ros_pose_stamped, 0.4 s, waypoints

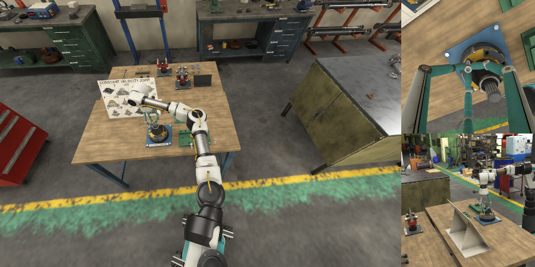R 551 -653 113, 1 1 -100, -78 62 0, 10, tips 0 -11 198, 10 6 198, -10 6 198. Base. Head -76 56. Camera 50 -81 986, 13 -54 -83, -97 -24 0
pose: {position: {x: 0.5507, y: -0.6530, z: 0.1128}, orientation: {x: -0.434, y: 0.901, z: 0.005, w: 0.006}}
gripper: {position: 0.0101}
thumb: {thumb_x: 0.0000, thumb_y: -0.0113, thumb_z: 0.1983}
index: {index_x: 0.0099, index_y: 0.0060, index_z: 0.1981}
middle: {middle_x: -0.0097, middle_y: 0.0061, middle_z: 0.1982}
base: {forward: 0.0000, left: 0.0000, turn_left: 0.000}
head: {pan: -1.325, tilt: 0.977}

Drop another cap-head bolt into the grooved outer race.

pose: {position: {x: 0.5508, y: -0.6524, z: 0.1016}, orientation: {x: -0.434, y: 0.901, z: 0.005, w: 0.007}}
gripper: {position: 0.0084}
thumb: {thumb_x: 0.0000, thumb_y: 0.0049, thumb_z: 0.1927}
index: {index_x: -0.0113, index_y: -0.0077, index_z: 0.1881}
middle: {middle_x: 0.0118, middle_y: -0.0066, middle_z: 0.1881}
base: {forward: 0.0001, left: 0.0001, turn_left: 0.000}
